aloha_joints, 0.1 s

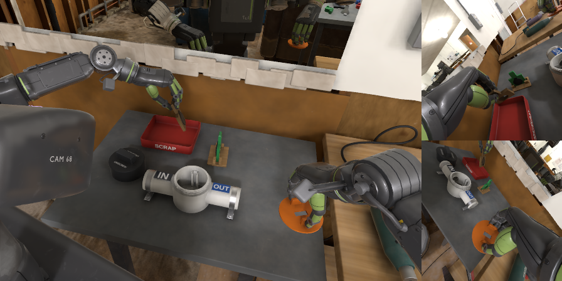R joints 120 75 -97 122 -77 68 -170, 400 -222 174, -1 -1 -100, 78 63 -1, 49, tips 16 14 124, 21 78 125, 4 78 125, -12 72 122, -28 74 109. L joints 96 53 -88 82 128 -45 -42, 593 201 161, 23 -36 -91, -48 77 -42, 3, tips 16 -36 124, 21 -55 125, 4 -55 126, -13 -48 122, -27 -50 109. Torso joints 303. Base. Camera 1 -198 636, 69 32 -65, 45 -89 5
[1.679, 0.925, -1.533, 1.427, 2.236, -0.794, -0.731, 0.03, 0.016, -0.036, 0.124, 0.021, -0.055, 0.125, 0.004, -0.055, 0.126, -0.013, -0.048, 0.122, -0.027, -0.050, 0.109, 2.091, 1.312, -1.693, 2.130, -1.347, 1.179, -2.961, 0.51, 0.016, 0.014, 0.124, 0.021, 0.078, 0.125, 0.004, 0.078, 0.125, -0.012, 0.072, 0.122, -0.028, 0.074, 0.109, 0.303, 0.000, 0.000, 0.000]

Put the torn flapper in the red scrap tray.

[1.548, 0.937, -1.466, 1.354, 2.302, -0.732, -0.880, 0.00, 0.016, -0.048, 0.121, 0.020, -0.048, 0.123, 0.005, -0.049, 0.124, -0.013, -0.049, 0.122, -0.028, -0.051, 0.109, 2.091, 1.314, -1.693, 2.131, -1.346, 1.180, -2.962, 0.36, 0.015, 0.027, 0.123, 0.021, 0.071, 0.124, 0.004, 0.073, 0.124, -0.012, 0.073, 0.122, -0.027, 0.074, 0.109, 0.303, 0.000, 0.000, 0.000]
